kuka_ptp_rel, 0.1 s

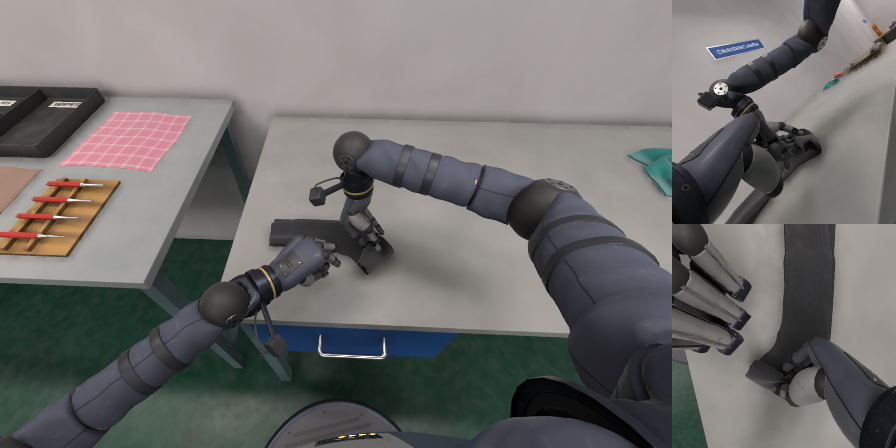R joints 64 31 -74 89 72 -103 20, 455 -168 837, -63 -44 -64, 53 37 -77, 3, tips 15 34 125, 21 52 126, 4 52 125, -13 47 122, -28 49 109. L joints 21 32 -57 117 39 -20 -4, 417 -75 862, 30 -60 -74, -33 66 -67, 0, tips 21 -44 80, 17 -48 125, 6 -43 74, -10 -40 66, -22 -38 60. Torso joints 670. Base. Head -12 52. Camera 124 -15 1374, 60 -13 -79, -21 -98 0

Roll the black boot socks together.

R: PTP_REL {A1 0.48, A2 -0.66, A3 -0.98, A4 -1.10, A5 0.59, A6 -0.47, A7 -0.21}
R: GRIP(0.0)
L: PTP_REL {A1 -0.02, A2 0.00, A3 -0.05, A4 -0.07, A5 -0.01, A6 0.09, A7 -0.04}
